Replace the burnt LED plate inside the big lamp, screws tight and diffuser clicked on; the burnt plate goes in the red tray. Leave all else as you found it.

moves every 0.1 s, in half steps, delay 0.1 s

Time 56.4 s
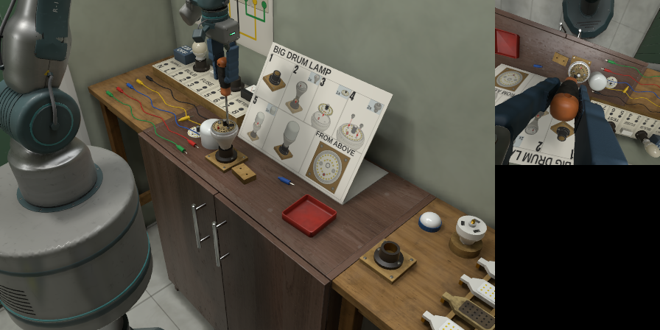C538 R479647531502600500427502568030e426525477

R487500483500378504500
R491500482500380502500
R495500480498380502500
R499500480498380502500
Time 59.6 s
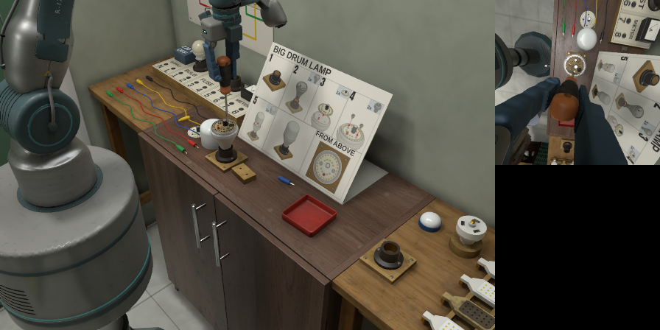C538 R485646529499600499590501543030e429526477

R497498488498574498500
R496504492498542500500
R496510498
R498508500500502500500
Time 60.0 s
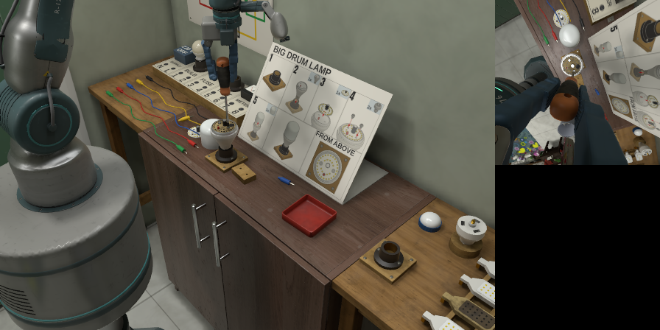C538 R485647527499600499600501499030e429525476

hold
hold
hold
R500500508500450500500
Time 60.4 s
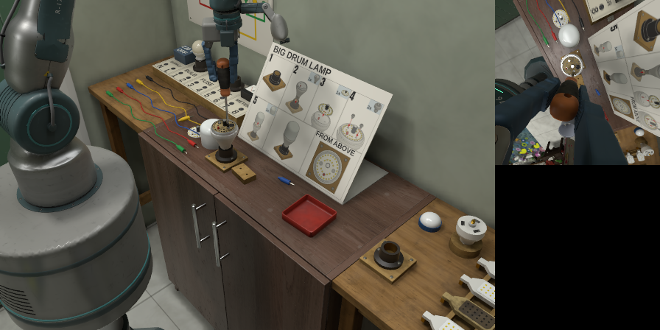C538 R485647527499600499600501498030e430526477

R499500516500402500500
R497500520500380500500
R491500518502380500500
R487500513504378500500
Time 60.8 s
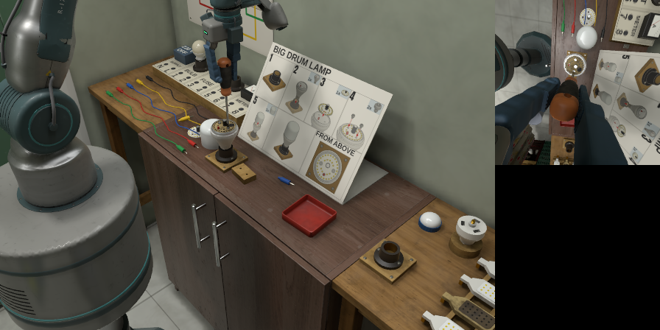C538 R485647530500600497580502560030e430527478

R484500509504378500500
R482500507504378502500
R480500505504378502500
R480500501502380502500
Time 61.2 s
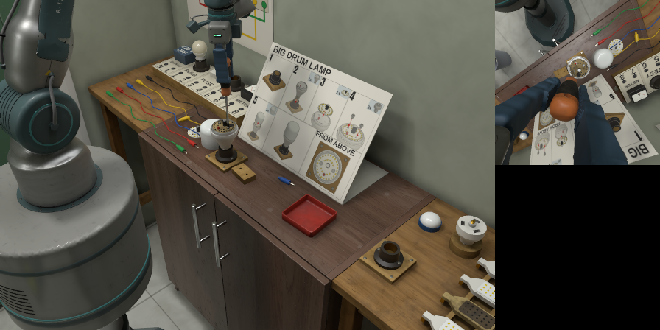C538 R482647532501600498505502600030e429526479

R478500497502380504500
R480500491502378504500
R481500489502378504500
R485500485500378504500
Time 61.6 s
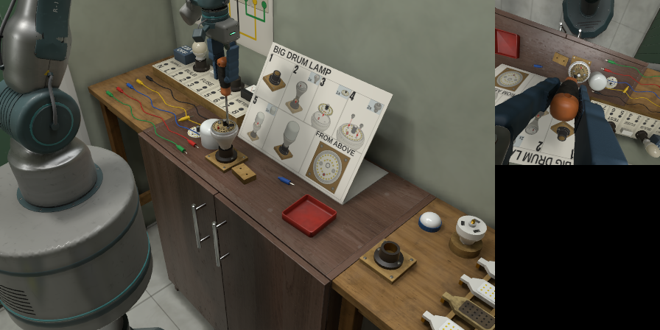C538 R478647531502600500420502560030e426524477

R487500483498378504500
R491500482498380504500
R495500480498380502500
R499500480498380502500
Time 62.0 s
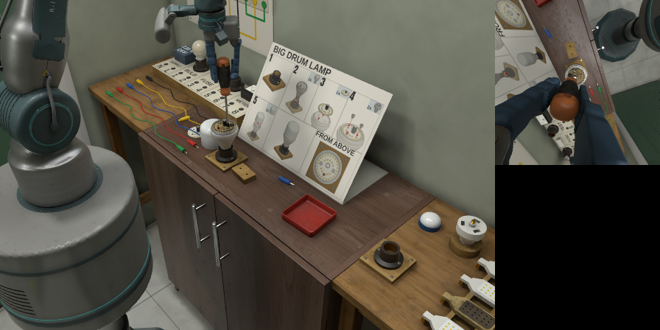C538 R477647528501600501401502488030e425523475

R503500480498380502500
R507500482498380502500
R511500485498380500500
R513500489498380500500
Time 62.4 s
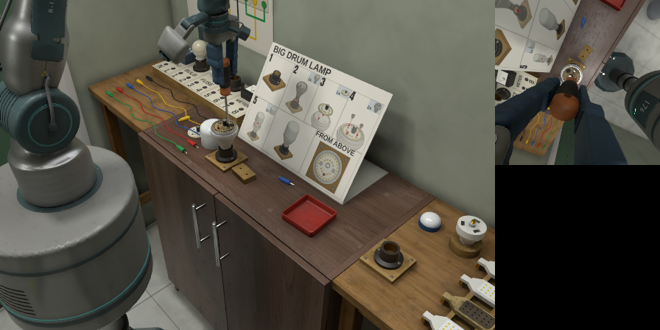C538 R479647525499600502446501416030e425523473

R512498493498390498500
R504492496
R496484500498500498500
R488484503498560498500
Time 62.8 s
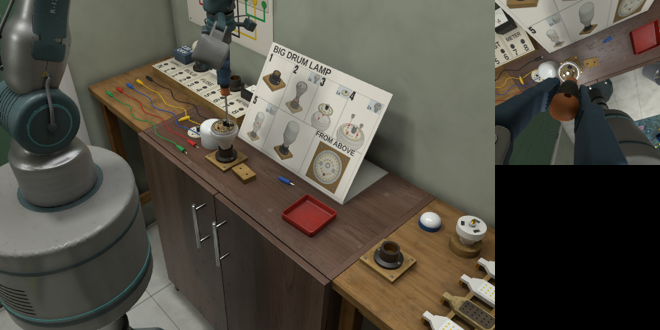C538 R481647524499600501501501400030e427524473

R484490507498600498500
R484496509500618500500
R487496511500622500500
R491498514502622502500
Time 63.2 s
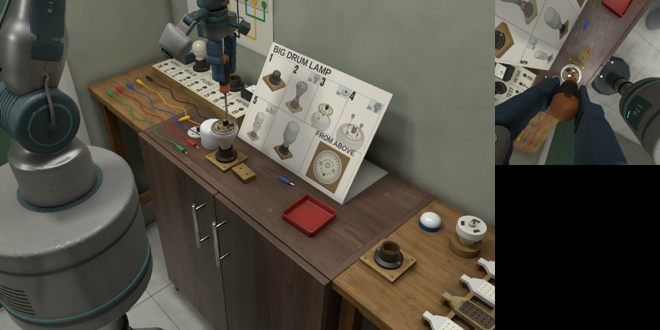C538 R478645525500600500435500424030e424523473

R493498516502622502500
R495498516502622500500
R499498514500622500500
R503498512500622500500
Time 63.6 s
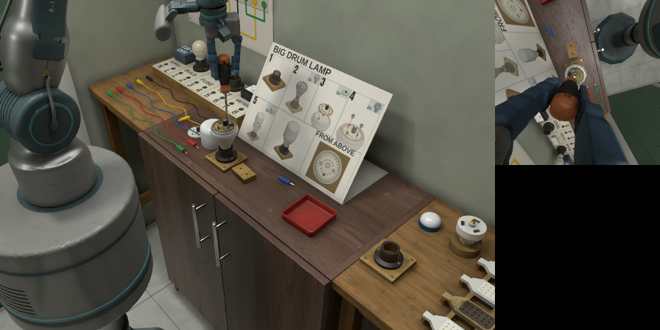C538 R477645529500600501400500502030e425523474

R507498512500622500500
R509498511500622498500
R512498507500622498500
R514496503500620498500
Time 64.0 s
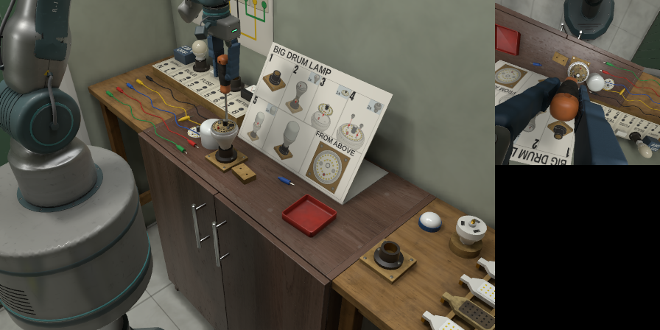C538 R479645531500600500439500579030e426524477

R514496499500620498500
R512498495500622498500
R512498493500622498500
R511498491500622498500
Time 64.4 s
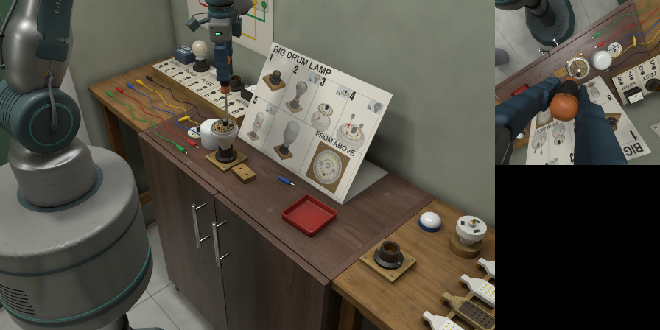C538 R483645531500600500534500594030e428525477

R509498486498622498500
R505498484498622500500
R503498482500618500500
R501498484500600498500
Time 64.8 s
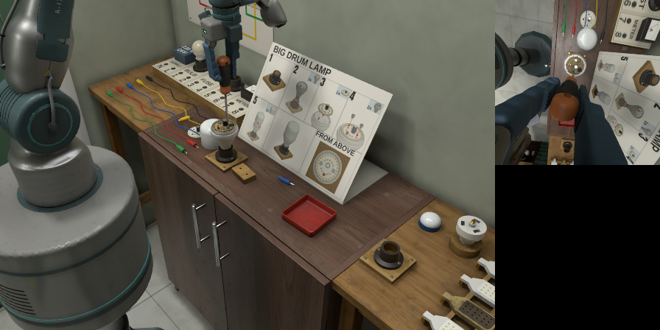C538 R485646529499600499590501543030e429526477

R499498488498574498500
R496504494498542500500
R496510498
hold
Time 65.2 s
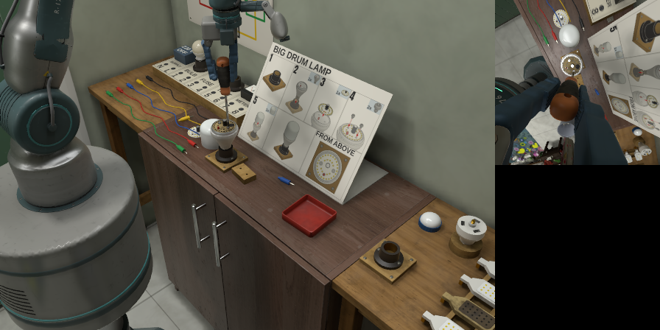C538 R485646527500600499600500499030e429525476

R498502498500500500500
hold
hold
R500500508500452500500
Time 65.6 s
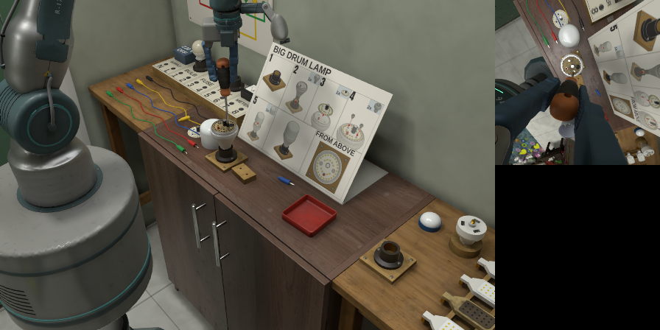C538 R485647527499600499600501498030e430526476

R499500518500402500500
R497500520500380500500
R491500518502378500500
R485500513504378500500
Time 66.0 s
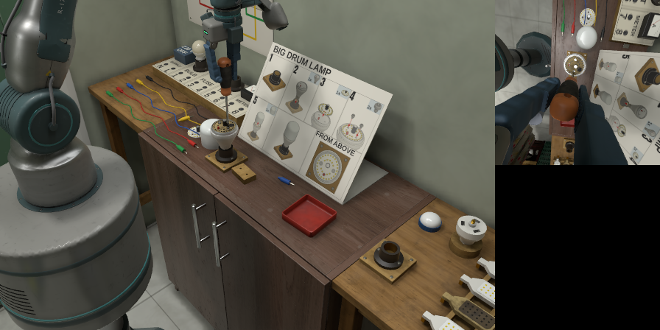C538 R485647530499600497580502560030e430527478

R483500511504378500500
R482500507504378502500
R480500505504378502500
R478500501502380502500
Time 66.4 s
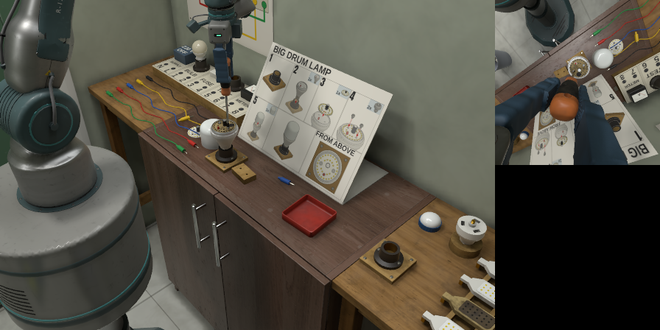C538 R482647532501600498505502600030e429526479

R478500497502380502500
R480500493502378504500
R483500489500378504500
R485500485500380504500
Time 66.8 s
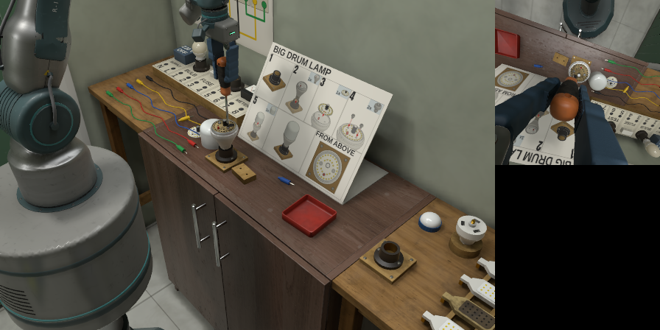C538 R479647531502600500427502568030e426525477

R487500481500380504500
R491500480500378504500
R495500480498378502500
R499500480498378502500
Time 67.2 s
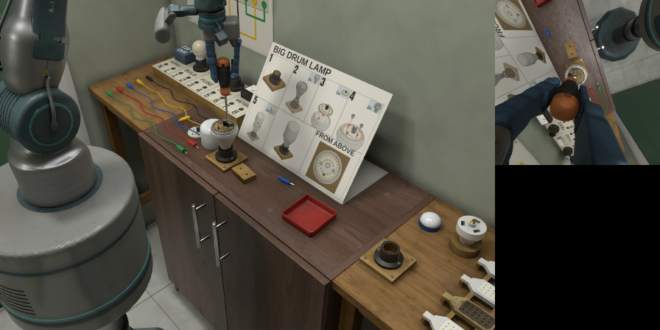C538 R477647528501600502401501488030e425523475

R503500482498378502500
R507500482498380500500
R511500485498380500500
R513500489498378500500
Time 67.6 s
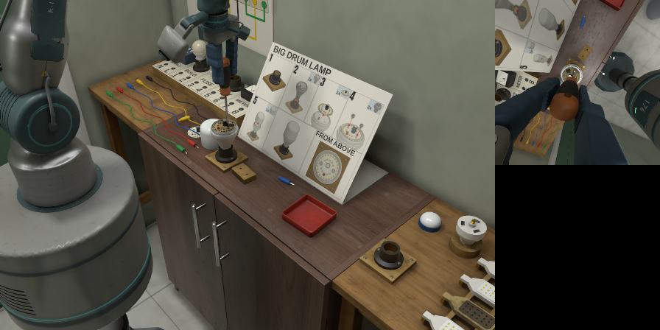C538 R479647525500600502445501416030e425523473

R512500493498388498500
R506492496
R496484500498500498500
R488480503498560498500
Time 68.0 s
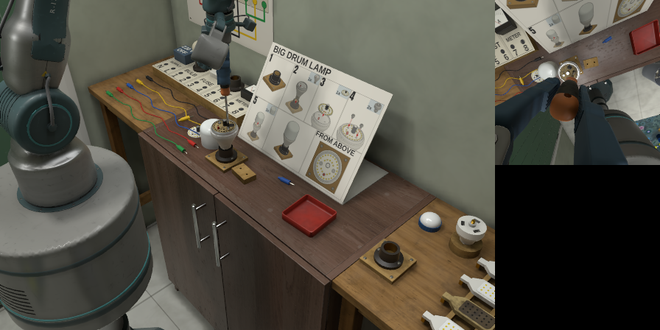C538 R481646524499600501501501400030e427524473

R484482507498600498500
R484484509500618500500
R485484513500622502500
R487484517502622502500
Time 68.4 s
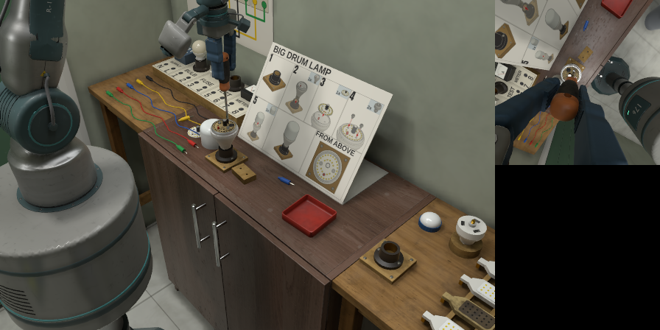C538 R478643525500600500435500424030e424522472

R489486521502622500500
R489488523500622500500
R491490526500622500500
R493492528500622500500
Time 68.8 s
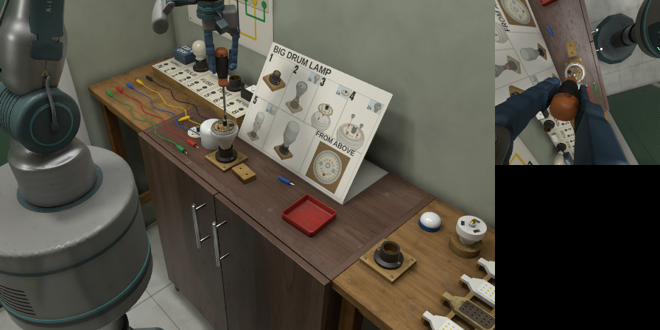C538 R476641530500600500400500503030e423522473

R495494526500622498500
R499496522500622498500
R501500520502622498500
R503502516502622498500
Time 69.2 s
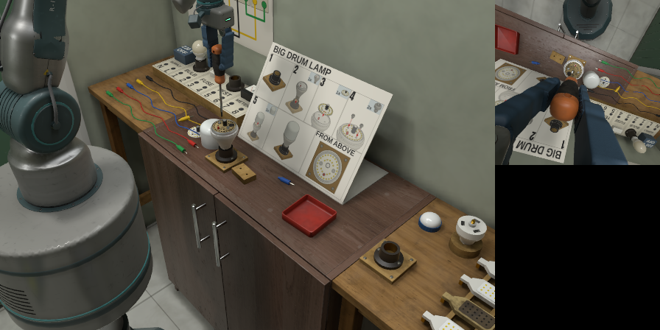C538 R476640536500600499439501579030e423524476

R503504512500622498500
R504506506500622498500
R506508500500620498500
R508508494500620498500
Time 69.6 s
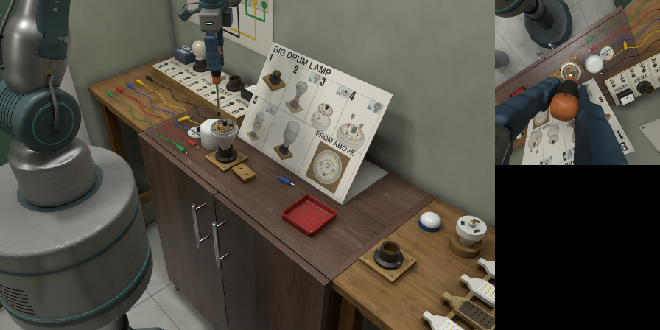C538 R477642538500600499524501597030e425525479

R507510488500622498500
R505510484500622498500
R501510484498618500500
R499506486498600500500
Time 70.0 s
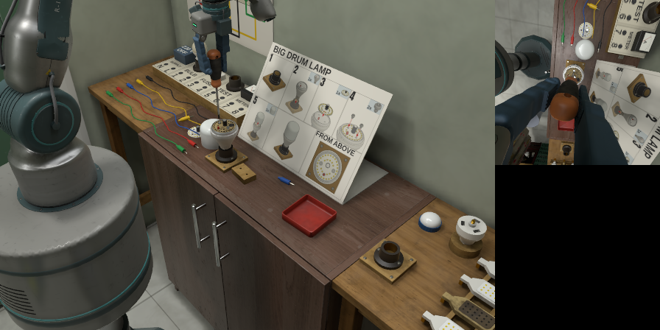C538 R479645536500600500594500534030e427526479

R499504488498574500500
R498500492500540500500
R498498496500516500500
hold
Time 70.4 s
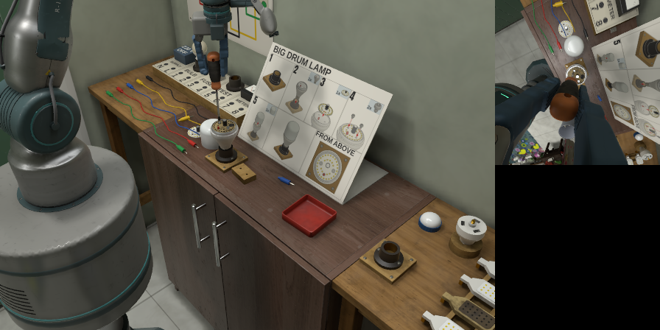C538 R479646534499600499600501499030e427526479

hold
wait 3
R498500500
R498504500
R498508500
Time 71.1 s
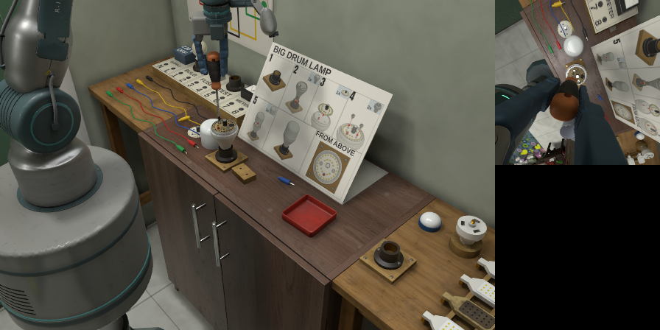C538 R479646534499600499600501499030e427526479

R498508500500494500500
R498506506502452500500
R497502512502406500500
R493502516500384500500
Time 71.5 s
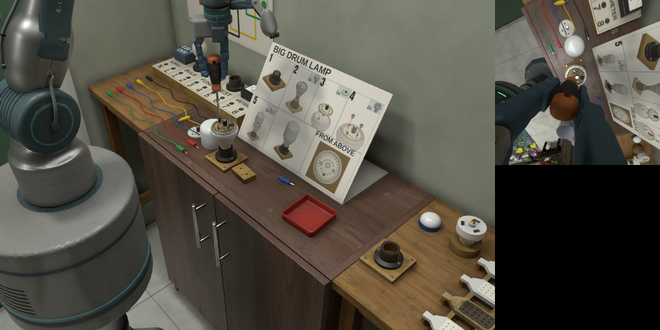C538 R479647535499600499599501512030e428526480

R491502514502388500500
R492502508502426500500
hold
hold
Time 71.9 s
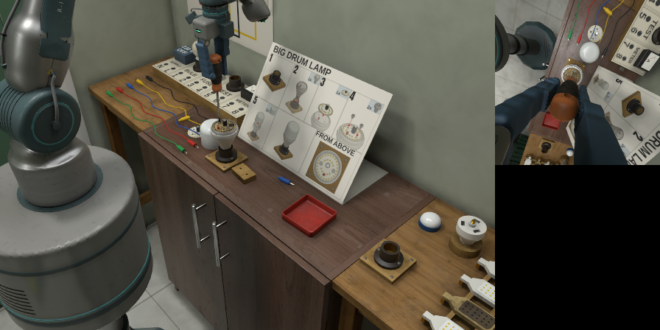C538 R478648538501600498567501575030e428527482

hold
R492500506502452502500
R487500511502402502500
R481500511502380502500
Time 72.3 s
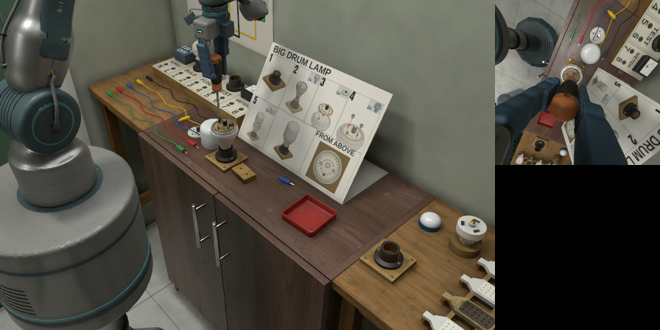C538 R478648538500600498556501583030e428527482

R480500505504382502500
R478500499504382502500
R478500497504380504500
R480500493502380504500
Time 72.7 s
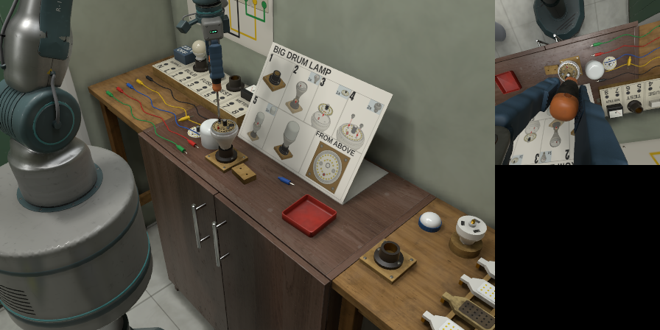C538 R475648539502600499473502596030e425526482

R483500489502380504500
R485500485502380504500
R489500483500382504500
R493500482498382504500
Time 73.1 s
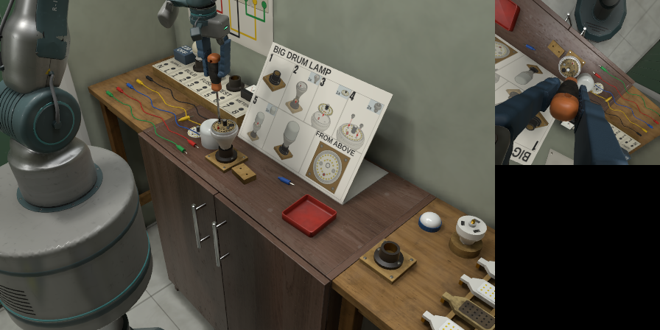C538 R472648537502600501409502541030e423525479

R495500482498380504500
R499500480498380502500
R503500480498380502500
R507500482498380502500
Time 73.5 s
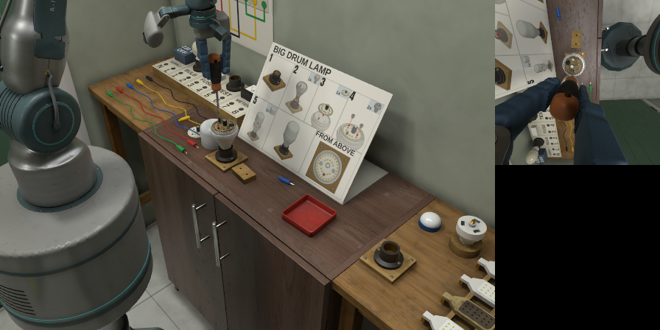C538 R471648534501600502410502456030e423524477

R511500485498382502500
R513500489498382500500
R512500493498390498500
R504492496
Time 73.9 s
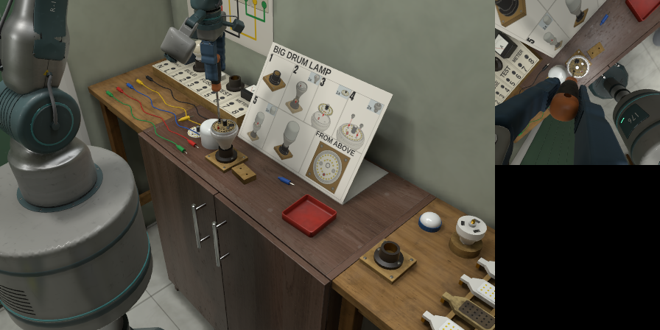C538 R474648531499600502475501403030e425524476

R496484500498502498500
R488484503498562498500
R484490505498600500500
R486496509500618500500
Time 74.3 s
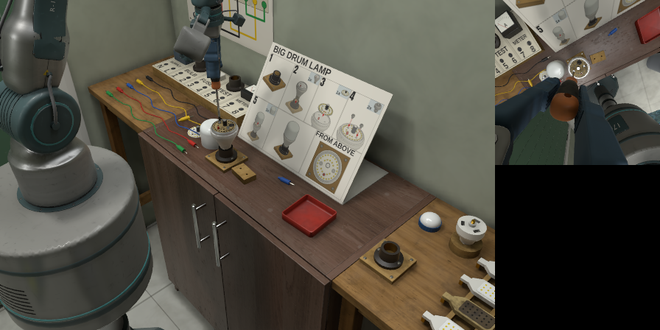C538 R474646532500600501483501402030e424523476

R487498511502620500500
R489498513502620500500
R493496514502622502500
R497496516500622502500
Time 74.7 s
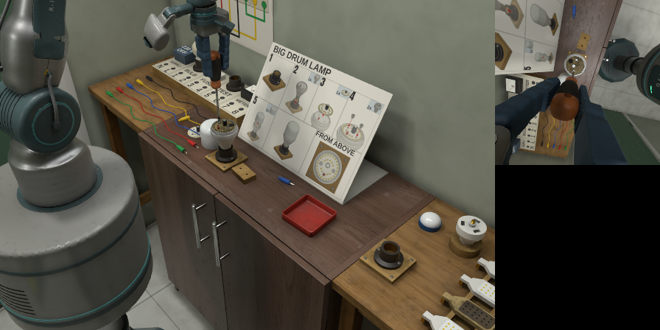C538 R471646534501600501414501449030e422523477

R501498514500622500500
R505500514500622498500
R507498512502622498500
R510498509502620500500
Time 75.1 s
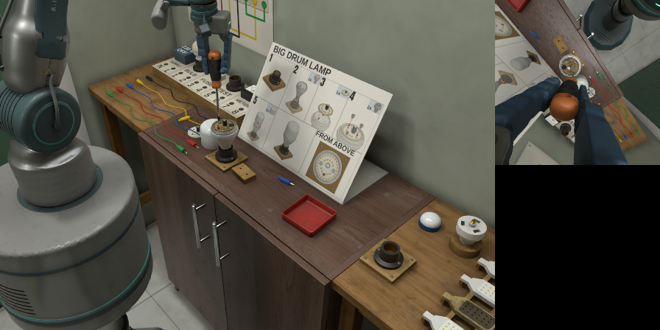C538 R472646537500600500406500535030e423524479

R512496507502620500500
R514498503500622498500
R514498499498622498500
R514498495500622498500
